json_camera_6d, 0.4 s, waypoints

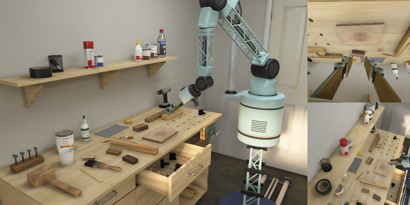R 114 55 1841, -57 52 64, -67 15 -72, 42. Base. Camera 1646, -1 -96 -26
{"arm": {"position": [0.114, 0.055, 1.841], "rotation": [0.468, 0.843, -0.265, -0.674, 0.146, -0.724], "gripper": 0.042}, "base": [0.000, 0.000, 0.000]}

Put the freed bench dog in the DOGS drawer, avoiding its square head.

{"arm": {"position": [0.182, 0.121, 1.883], "rotation": [0.530, 0.763, -0.369, -0.725, 0.183, -0.664], "gripper": 0.042}, "base": [0.000, 0.000, 0.000]}
